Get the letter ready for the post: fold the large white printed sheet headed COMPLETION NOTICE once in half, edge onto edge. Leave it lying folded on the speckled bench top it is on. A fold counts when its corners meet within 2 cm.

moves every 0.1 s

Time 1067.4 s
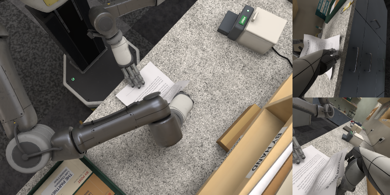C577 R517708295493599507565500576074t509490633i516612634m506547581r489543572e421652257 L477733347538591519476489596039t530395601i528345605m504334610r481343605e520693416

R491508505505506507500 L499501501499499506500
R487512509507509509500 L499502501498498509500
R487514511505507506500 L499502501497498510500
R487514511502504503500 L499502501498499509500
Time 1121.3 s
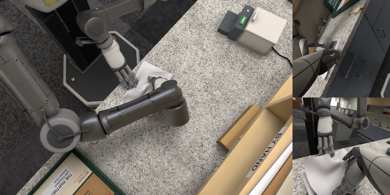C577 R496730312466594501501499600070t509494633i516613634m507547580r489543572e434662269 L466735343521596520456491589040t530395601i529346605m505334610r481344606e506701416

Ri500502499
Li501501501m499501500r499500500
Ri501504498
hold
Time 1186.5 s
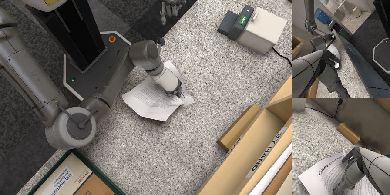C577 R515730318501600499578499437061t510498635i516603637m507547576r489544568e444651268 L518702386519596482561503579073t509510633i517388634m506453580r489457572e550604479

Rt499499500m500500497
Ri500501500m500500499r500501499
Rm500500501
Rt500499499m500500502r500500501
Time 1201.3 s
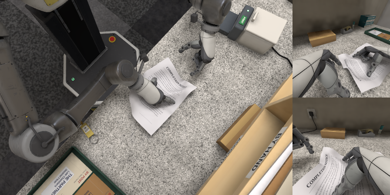C577 R511730315542585531556503417072t509491633i516611635m507547580r489544571e416662260 L531715339443582490455479587057t510500634i516400636m507453580r489457571e563628443

L478497487514515502500t500499500i500501500m499500500r499500500e510449429
Re500500500 L483498490513514501500i500499500m500500501r500500501
L489499493511512501500m500500501r500500501
Rt500501500 L495499496506507500500i500499500
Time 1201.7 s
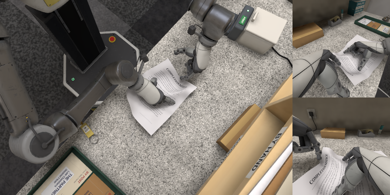C577 R511730314542585531556503417071t509492633i516611635m507547580r489544571e416662260 L524715335441579515473463589056t511498634i516399636m507453580r489457572e565609417

Rt500499500 L497504500
Rt500499500 L498507502502501500500
L498510502
L498512500
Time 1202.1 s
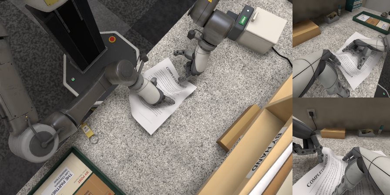C577 R511730315542585531556503417071t509491633i516611635m507547580r489544571e416662260 L524718335441579519476460588056t511498634i516399636m507453580r489457572e564608411

L498514500
L498516501
L498516501
L498511501500500500500
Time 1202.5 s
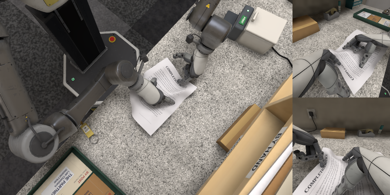C577 R511730315542585531556503417071t509491633i516611635m507547580r489544571e416662260 L523724335441578520476460588056t511498634i516399636m507453580r489457572e564614411

R499499500501500500500
R500496499505500503500
R500493499509500506500t500499500i500501500
R499493498506496505500i500502500
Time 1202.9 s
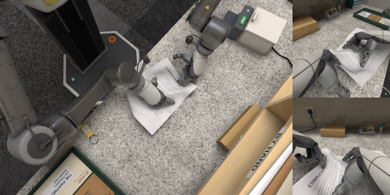C577 R511729314539584537556511418072t509491633i516611635m507547580r489544571e416660259 L523725335441579520476460588056t511498634i517400636m507453580r489457572e564615410

R496498498501493501500t500499500
R496502499495494496500e496499498 Li499499499
R496505502492498493500
R498504503494500495500
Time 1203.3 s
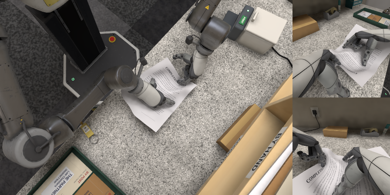C577 R510729314539585536562505422074t509490633i516612634m507547580r489544571e414659258 L523725335441579520476460588056t511498634i516400635m507453580r489457572e564615410

R498501502497500497500 Li499499500
R498495502494500494500 Li499499500
R497492503490500490500t500501501i500494502
R497493505491497491500t501505501e497508504
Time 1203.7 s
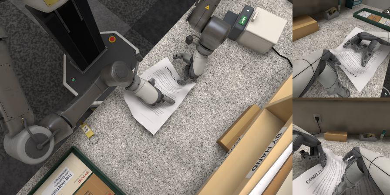C577 R509728314546584528562492422072t509491633i516611634m507547580r489544571e412664260 L523725335441579520476460588056t511498634i516400635m507453580r489457572e564615410

R497497506495495495500i500494501e500501501
R498499505499495499500i500499500e501496498 L499500501
R499500504502496502500t500504501i500495501m500500499r500500499e502493496
R501504501507497507500t500500499i500499500m499500500r500499500e505489494
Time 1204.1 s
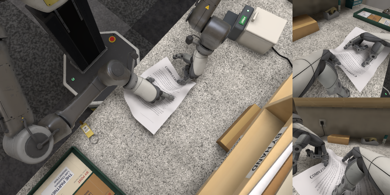C577 R509728316547584528566488426064t510496634i516605636m507547580r489544571e412663260 L523725335441579520476460588056t511498634i516400635m507453580r489457572e564615410

R501507499510499511500t500499500i500501500r500500501e508485493 Li499498500
R501505499508500508500t500504500i500497500m500500499r500500499
Rt500509501i500490501m500500496r500500497
Rt500512501i500488501
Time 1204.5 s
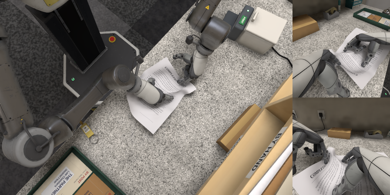C577 R509730316538585538568502426058t510500634i517600636m507547578r489543570e414659258 L523725335441579520476460588056t511498634i516400636m507453580r489457572e564615410

Rt500510501i500491501m500500497r500500497
R499500500t499504500i500497500m500500497r500500497
Rt499500499i500502499m501500497r500500497
Rt499498499i500504499m500500497r500500497
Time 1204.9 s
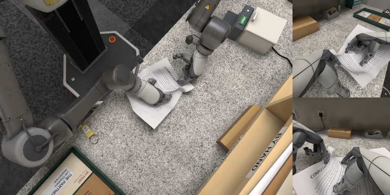C577 R509730316538585538568502426048t511506635i517593637m507547574r489543566e414659258 L523725335441579520476460588056t511498634i516400636m507453580r489457572e564615410

Rt499499499i499502499r500501498 L499498501i500499500
Rr500502500 L499489501
Rm500500501r500501501 L499479501
Rt500501500i500499500m500500503r500500502 L500476502i500501500
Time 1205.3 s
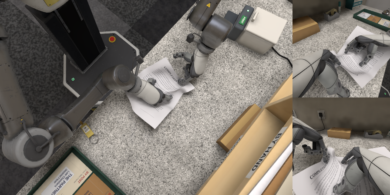C577 R509730316538585537568502426051t511505634i516595636m506547572r489545565e414659258 L524721335441579520476460588056t511498634i516399636m507453580r489457572e564611411

Rr500499503 L500479503500500499500t500502500i500499500e500480501
Rm500500503 L501485504498498499500
Rt499500500i500500499r500500502 L503491505496495500500
R500500501501500499500t499497500i500504500m500500502r500500502 L506496508494491500500
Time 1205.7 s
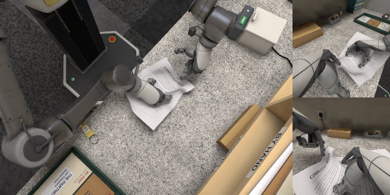C577 R509730316538585537568502426050t511505634i516595636m507547576r489544568e414659258 L525715336442580515472463588058t510500634i516398636m507453580r489457572e565608417

R499500501502500498500t499491500i500511500m500500503r500500503 L511499511491486499500
Rt498488500i500514500m500500503 L513500513489484499500
Rt498489499i500511499r500500502 L514500512489483500500t500502500i500498500
R500499501500500499500t499492498i500506499m500500501 L510501508489483499500t499506500i500494500
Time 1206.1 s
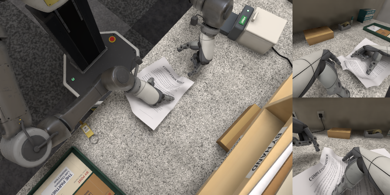C577 R509730316539583539568503426070t509493634i516610635m506547580r489544571e412660258 L530714340442581492454475585060t510501634i516397636m507453580r489457572e564624441

L506504505489484498500t499508500i500493500
Rt500499500 L502510502489485497500
Ri500499500 L499518500490485497500
Rt500502501 L497527499490485497500
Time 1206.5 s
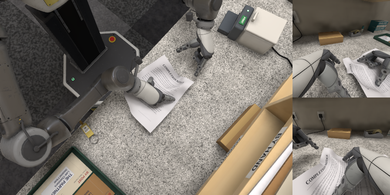C577 R509730316540583539568502426073t509490633i516612634m506547580r489544571e412660258 L533718340449581469435488575070t509509633i516392635m507453580r489457572e554646457

L496530499490485496500i500498499
L496521500494490497500
hold
L498501499499499500500i500496499
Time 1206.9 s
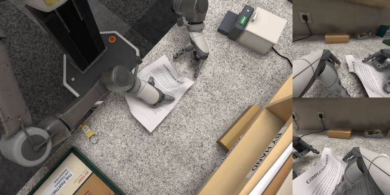C577 R509730317540583539568502426072t509491633i516611634m506547580r489544571e412660258 L532726339458579456425497566069t509509633i516394636m507453580r489457572e543664463

hold
hold
L499499501
hold
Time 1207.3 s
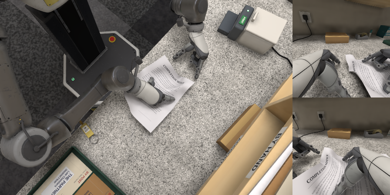C577 R509730316540583539568502426072t509491633i516611634m506547580r489544571e412660258 L532727339458579455425497566071t509509633i516390635m507453580r489457572e542665464

hold
hold
L494503496498500501500
L489506492497500503500
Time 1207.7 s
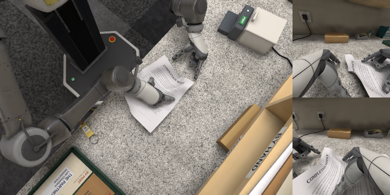C577 R509730316540583539568502426072t509491633i516611634m506547580r489544571e412660258 L531727338457577454425497566071t509509633i516390635m507453580r489457572e542666464

L486507490497500503500
L486505489497500503500e493513491
L486503488e495512489
L486501488e496510488
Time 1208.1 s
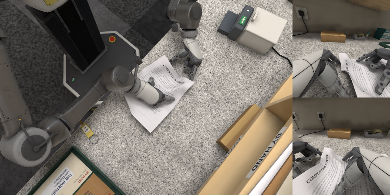C577 R509730316540583539568502426071t509491633i516611634m506547580r489544571e412660258 L526730333454574452425497566071t509509633i516390635m507453580r489457572e538672460

L485500487e497510486
L485499486e497510485
L485499486e497510485
L486499487e497508486
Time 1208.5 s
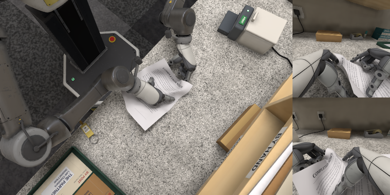C577 R509730316540583539568502426072t509491633i516611634m506547580r489544571e412660258 L520730327454574452425497566071t509509633i516390635m507453580r489457572e537676455

L489499490e498507488
L490499492e498506490
L491499493e499504491
L493499494e499503492
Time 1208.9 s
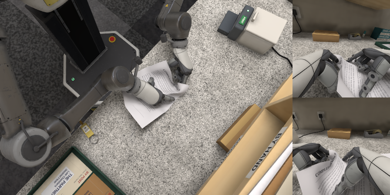C577 R509730316540583539568502426072t509491633i516611634m506547580r489544571e412660258 L516729324454574452425497566071t509509633i516390635m507453580r489457572e536679451

L494499495e499503493
L494498496e499502494
L494496496e500501494
L495494496e501501495
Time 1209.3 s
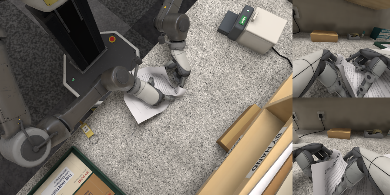C577 R509730316540583539568502426073t509490633i516611634m506547580r489544571e412660258 L514729321454574452425497567071t509509633i516390635m507453580r489457572e535680449

L495494496t500499500e502501494
L495494496e501501494
L496496497e500501495
Rt500503501 Le500501497
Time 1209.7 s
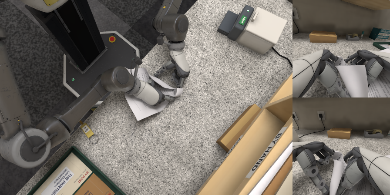C577 R509729316539583540568503427074t509489633i516611634m506547580r489544571e412659257 L513727320454575452426497567070t509508633i516390635m507453580r489457572e536680447

Rt501504501
hold
Rt501505501
hold
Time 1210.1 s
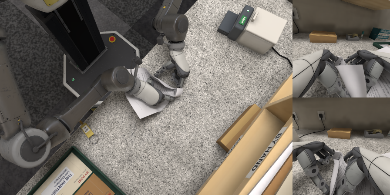C577 R509729316539583540568503427074t509488632i516611634m506547580r489544571e412659257 L513727320454575452426497567070t509508633i516390635m507453580r489457572e536680447

Rt501506502 Li501499500
Rt501507502
hold
Rt501507502i500498500
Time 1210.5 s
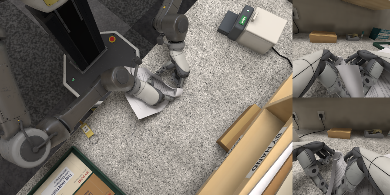C577 R509729316539583540568503427074t509489633i516611634m506547580r489544571e412659257 L513727320454575452426497567070t509508633i516389635m507453580r489457572e536680447

Rt501507502i500497501
Rt501508502i500496501 Lt500499500
Rt501507502 Lt500498500
Ri500500501m500500501 Lt501497500
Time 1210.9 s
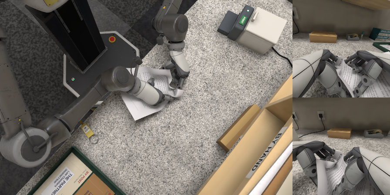C577 R509730316539583539568503427065t510496635i516608635m506547580r489544571e412660258 L513727320454574452425497566069t509506633i517389635m507453580r489457572e536680447

Rt500501501i500501500 Li500501500
Rt500499500i500502500
Rt500498499
Rt499497499 Lt500502500i500497499
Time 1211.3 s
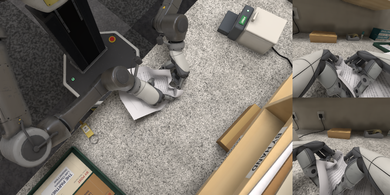C577 R509730316540583539568502426067t510496634i516610635m506547581r489544571e412660258 L513727320454574452425497566065t510505633i517394636m507453580r489457572e536680447

Rt499496499 Li500495498
Ri500501500 Lt500503500
Rt499497499
Li500496499
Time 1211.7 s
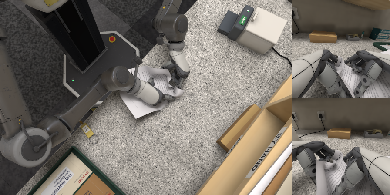C577 R509730316540583539568502426070t509492634i516610635m506547581r489544571e412660258 L513727320454574452425497566069t509508633i517394636m507453580r489457572e536680447

Li500495498
Li500496499
hold
hold
